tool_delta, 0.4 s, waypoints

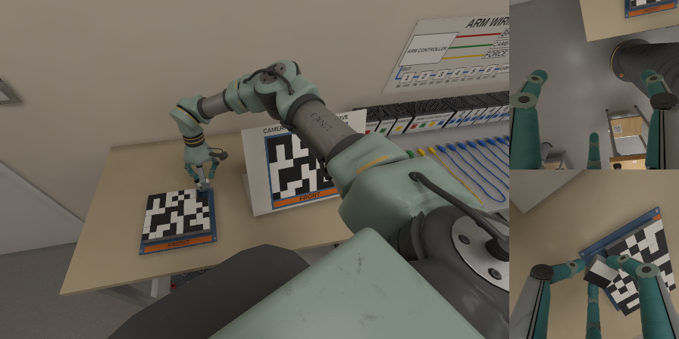R -171 581 440, 4 98 -18, -74 -9 -66, 39, tips 0 -24 145, 27 13 146, -26 13 146. L -497 261 6, 0 100 0, 86 0 52, 142, tips 0 82 147, 71 -41 147, -71 -41 147. Base. Head -31 50. Camera 668, 0 77 64, 100 0 0

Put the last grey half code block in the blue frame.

R503506503497509550485t500500500i495499499m505499499 L500500500500500500500 B500500500
